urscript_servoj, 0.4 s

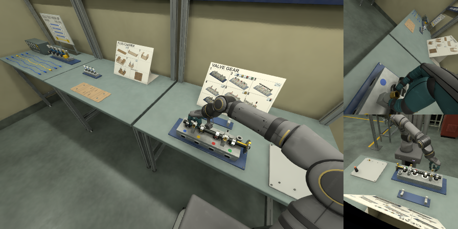R joints 26 37 74 96 -18 43 -33, 425 302 105, 0 -2 -100, 21 98 -2, 11, tips 12 22 104, 13 56 106, 5 36 57. Torso joints 452. Base. Camera 11 199 596, 61 35 -71, 49 -87 0
servoj([0.4508, 0.6451, 1.2956, 1.6787, -0.3149, 0.7545, -0.5682])
rq_move(219)
set_thumb([0.012, 0.022, 0.104])
set_index([0.013, 0.056, 0.106])
set_middle([0.005, 0.036, 0.057])
set_torso([0.452])
set_base([0.000, 0.000, 0.0000])

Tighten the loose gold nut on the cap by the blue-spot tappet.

servoj([0.2201, 1.0241, 1.3560, 1.2203, -0.3784, 1.3510, -1.2495])
rq_move(246)
set_thumb([0.013, 0.027, 0.104])
set_index([0.014, 0.049, 0.106])
set_middle([0.005, 0.036, 0.062])
set_base([0.000, 0.000, -0.0002])
